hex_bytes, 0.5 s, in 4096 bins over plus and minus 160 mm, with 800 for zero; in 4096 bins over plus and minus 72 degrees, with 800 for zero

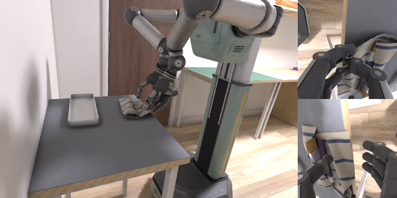R 8 355 922, -41 88 -25, 83 47 30, 54, tips 0 -36 145, 23 36 147, 0 36 147, -23 36 147. L 55 345 787, -35 93 -8, -86 -35 -38, 0, tips 0 4 144, 23 5 144, 0 -12 150, -23 6 144. Base. Camera 380, 3 36 93, 100 -9 0

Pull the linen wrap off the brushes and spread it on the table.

8107CB8668008008008E58008008008008008008008008008008008007FC800800800800800FFF800800800800800800800800800800800800800800800
